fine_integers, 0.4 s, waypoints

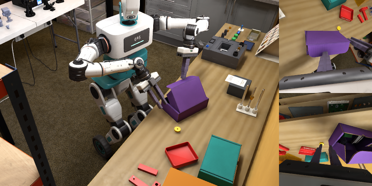R 502 -142 106, 63 16 -76, -5 98 17, 29. L 464 65 166, 21 -32 -92, -10 -95 31, 0. Base. Camera 1157 -957 1064, -54 53 -65, 68 73 2
50160,-14197,10611,142,24466,2270,2860,46380,6508,16601,27991,-971,3179,0,0,0,0

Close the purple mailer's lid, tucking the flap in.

55584,-15530,11276,-1351,26172,4973,2860,46386,6509,16537,28000,-970,3159,21,-2,-3,2
